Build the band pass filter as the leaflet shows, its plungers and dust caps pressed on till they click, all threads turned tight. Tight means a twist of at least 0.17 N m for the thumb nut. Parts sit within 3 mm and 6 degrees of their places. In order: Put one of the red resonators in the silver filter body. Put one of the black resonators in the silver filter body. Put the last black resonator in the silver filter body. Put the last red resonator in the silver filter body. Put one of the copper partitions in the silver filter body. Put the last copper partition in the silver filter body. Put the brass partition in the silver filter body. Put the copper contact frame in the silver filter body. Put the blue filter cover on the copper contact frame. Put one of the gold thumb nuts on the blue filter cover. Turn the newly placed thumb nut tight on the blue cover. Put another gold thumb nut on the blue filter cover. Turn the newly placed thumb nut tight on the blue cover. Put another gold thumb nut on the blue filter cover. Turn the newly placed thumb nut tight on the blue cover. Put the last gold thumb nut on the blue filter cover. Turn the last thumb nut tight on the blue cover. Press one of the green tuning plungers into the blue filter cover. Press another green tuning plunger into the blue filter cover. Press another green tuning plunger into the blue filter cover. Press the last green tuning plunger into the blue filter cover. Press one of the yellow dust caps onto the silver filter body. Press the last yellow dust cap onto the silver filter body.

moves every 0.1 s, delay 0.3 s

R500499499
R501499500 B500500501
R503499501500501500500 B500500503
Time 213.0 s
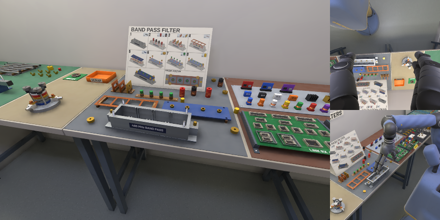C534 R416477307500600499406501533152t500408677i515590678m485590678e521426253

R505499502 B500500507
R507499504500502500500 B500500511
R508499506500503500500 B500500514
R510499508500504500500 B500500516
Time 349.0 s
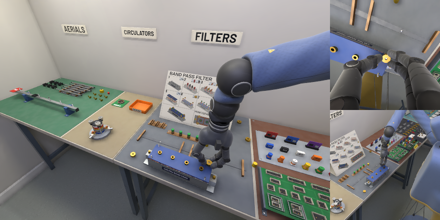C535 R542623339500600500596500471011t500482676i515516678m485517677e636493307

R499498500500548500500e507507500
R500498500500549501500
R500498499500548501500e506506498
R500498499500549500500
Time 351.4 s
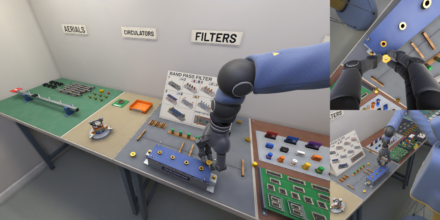C535 R542623337500600500472500596013t500481676i515516678m485517678e642506310

Rt500499500i500501500
hold
Rm500499500
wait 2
R499496500500480500500
R500494501500460500500e503495495
R500494500500452500500e502493495
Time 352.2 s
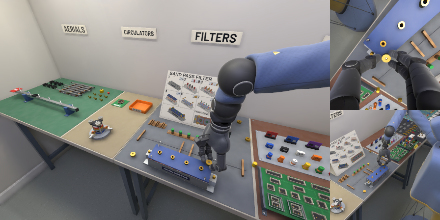C535 R542622337500600500472500596018t500479676i515519678m485520678e642505310

R500495500501452500500e502495495
R499497500501451500500i500502500e502497496
R499498501500451499500t500499500m500501500
R499499501500452499500
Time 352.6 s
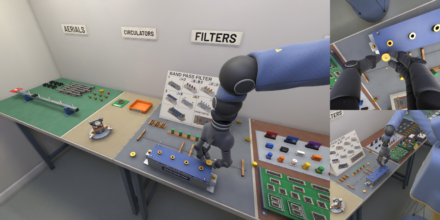C535 R543621338500600501415499552018t500479676i515519678m485519678e642502308

R499499501500452500500e501497497
R499499500500452500500
R498498500501451499500
R498499501501451499500e499498500
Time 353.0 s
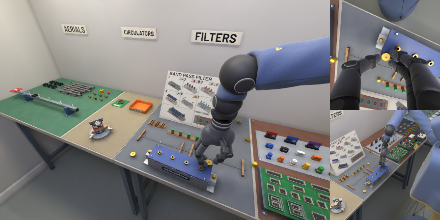C535 R543621338500600500400500492020t500478676i515521678m485520678e641501307

R498499501500451500500e499495498
R498499500500452500500m500501500
R498499500501451500500
R498498500501452500500e499497498
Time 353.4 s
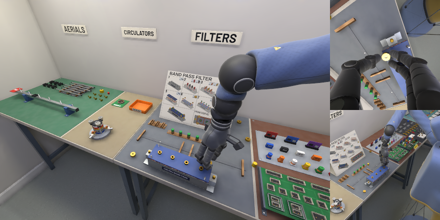C535 R543621339500600500431500428020t500478676i515521678m485520678e640498307

R497498500500452499500
R497498500500451499500e498495499
R497499499500451500500
R498499499501452500500e500496497
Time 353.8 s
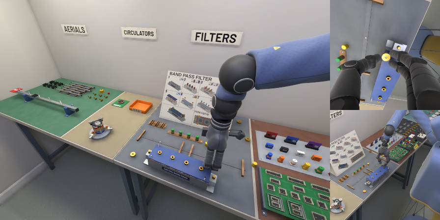C535 R542621339500600500496500400021t500478676i515521678m485521678e638496307

R498499498501451500500
R498499498500451500500e499496498
R498499498500451500500
R498499499500451499500
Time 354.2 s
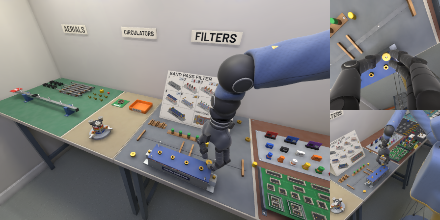C535 R542620339500600500570500428021t500478676i515521678m485521678e637494307

R498499498501452499500e498495498
R498499498500452500500
R499499498500452500500e501496497
R499499498500452500500
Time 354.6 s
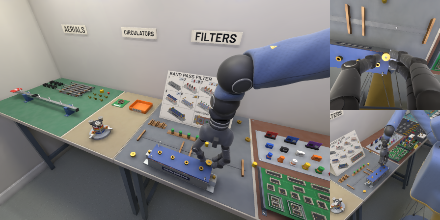C535 R541620339500600500599500484021t500478676i515521678m485521678e636491306

R499500498501451500500
R500502498500451500500e499498498
R500503498500452499500
R500503499501453499500t500502500i500497499m500498500
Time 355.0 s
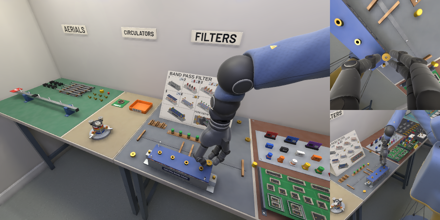C535 R542621338500600500585500553021t500478676i515521678m485521678e635490306

R499502499500468500500t500504500i500494499m500496500
R499500499500486500500t500504500i500495500e502500499
Rt500504500i500501500m500499500
Rt500504498i500498499m500498499
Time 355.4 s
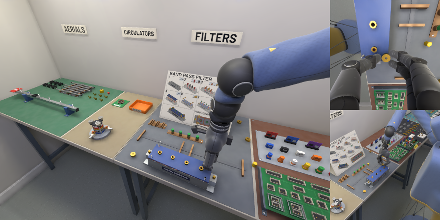C535 R542622338500600500537500593017t500480676i515519678m485520678e635489306

Rt500509496i500492497m500493497
Rt500512495i500489496m500490496
R499499500
hold
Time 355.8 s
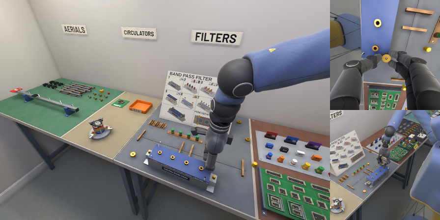C535 R542623338500600500535500594014t500482676i515518678m485519678e634488306

Rt500512496i500490497
Rt500512495
R499499500500502500500t500513495m500491498
R498499500500517500500i500490496m500491497
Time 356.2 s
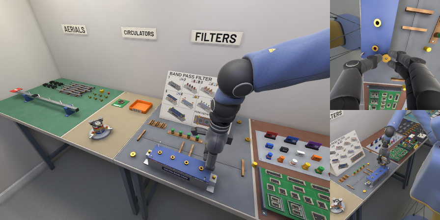C535 R542623338500600500535500594012t500482676i515517677m485517677e634488306

R498499500500536500500t500514494i500489496m500491497e502505501
R498499500500546500500
R498499501500549500500
R498499501500549500500e505507501
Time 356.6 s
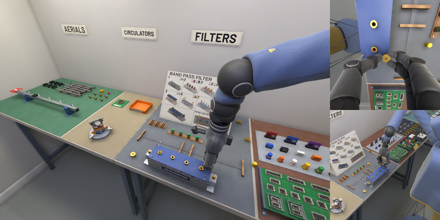C535 R542622338500600500565500576011t500483676i515516677m485516677e634489306

R498499501500550500500
R498499500500550500500e504506501
R499499500500549500500
R499499500500549500500e505507501
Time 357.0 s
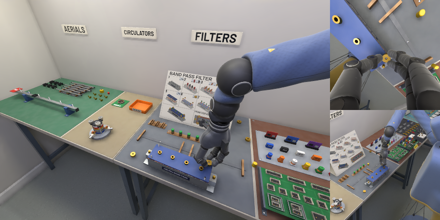C535 R542622338500600500598500522011t500483676i515516677m485517677e635492307

R499499500500549500500
R499499500500549500500e505507500
R499499500500549500500
R499499500500549500500e506506500
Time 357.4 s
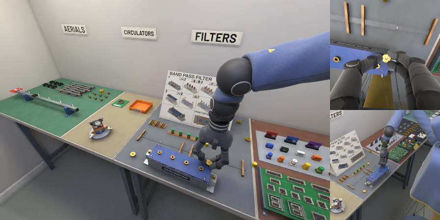C535 R542623339500600500587500451011t500483676i515516678m485517677e637494308

R500499500500549500500
R500499499500550500500e505507500
R499499499500550500500
R499499499500549500500e505506500
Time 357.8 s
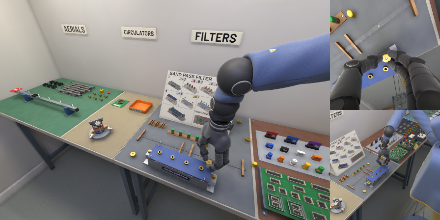C535 R542623339500600500533500406011t500483676i515516677m485516677e638496308

R499499499499549501500
R499499499499550501500e506507499
R499499499500548500500
R499498498500548500500
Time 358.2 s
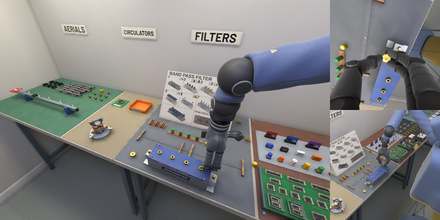C535 R543622339500600500461500408011t500483676i515516677m485516677e639499308

R499499499500543500500t500509496i500493497m500494498e505506499
R498499499500526500500t500503499i500498499m500498499
R498498499500509500500t500499500i500501500m500501500
Rt500498500i500503500m500502500
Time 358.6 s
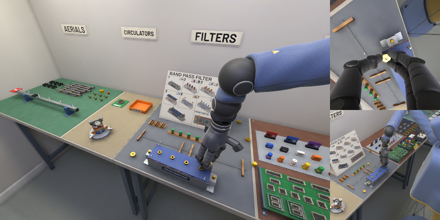C535 R543623339500600500411500454011t500483676i515516677m485517677e640501308

Rm500502500
hold
hold
hold
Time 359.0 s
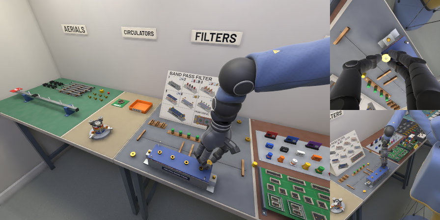C535 R543622339500600500408500461016t500480676i515519677m485519677e641501308

R498499500500480500500
R498499500500460500500e500498499
R498499500500466499500
R498499500500485499500
R499499500500497500500
hold
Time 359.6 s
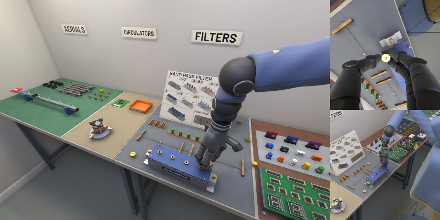C535 R543623339500600500427500431017t500480676i515519678m485519677e640500308

R499499499
R498500500499500501500t500501499
R498501501498500503500m500499500
R499501501498501503500i500499500
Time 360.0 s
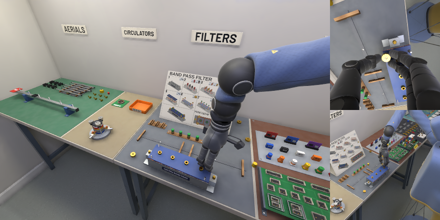C535 R543623339500600500432500427017t500479676i515520678m485519677e640500308

hold
Ri500498500
R498499500t500497501i500499500m500500501
Ri500501500m500497501
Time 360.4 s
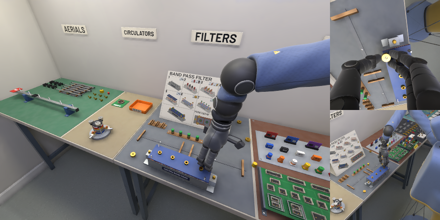C535 R543623339496600498431496427017t500480675i515520678m485519677e642502307

Rm500496500
Rm500495500
Ri500499499m500499499
Rt500510496i500491497m500492496
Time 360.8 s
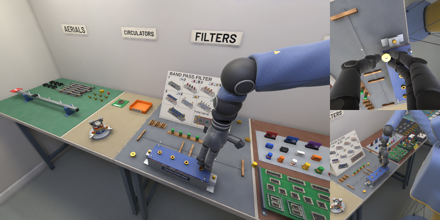C535 R543623339496600498431496427019t500478676i515521678m485518678e642502307

Rt500520492i500484494m500485493
Rt500524489i500480492m500481492
Rt500521490i500480492
Ri500479492m500486495
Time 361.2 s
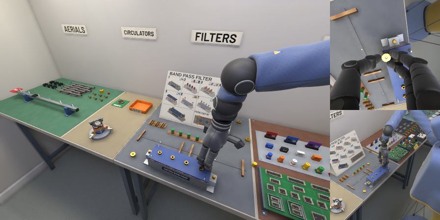C535 R542623339496600498431496427011t500482674i515520677m485512676e642502307

Ri500478492
Rt500521491
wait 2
R500499498500514499500
R502499497500534500500e506506496
R502499497500539500500
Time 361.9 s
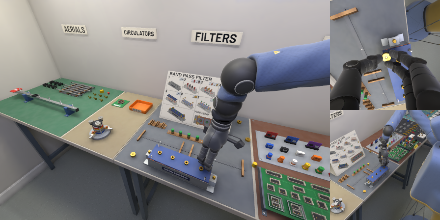C535 R542623339496600498431496427009t500483675i515519678m485509676e642502307

R502499497500523500500
R501499498499508500500
R500499498
hold
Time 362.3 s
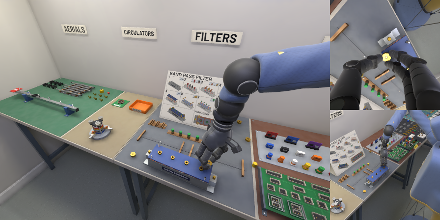C535 R543623339496600500408496462009t500483675i515519678m485510676e644504306

R500499497500508499500
R501499496500525499500
R502499495500539500500e507503495
R502499495500531500500e506503496
